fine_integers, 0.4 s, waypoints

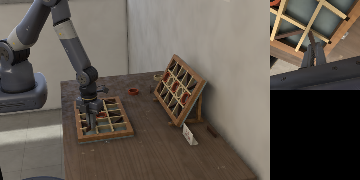R 357 -234 56, 0 0 -100, 73 -69 0, 7. Base. Camera 283 -1470 755, 19 89 -41, 98 -22 -2
35740,-23427,5563,28823,12454,23,684,0,0,0

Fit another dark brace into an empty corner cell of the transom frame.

34457,-23374,5130,29014,11957,28,0,-3,-5,-1
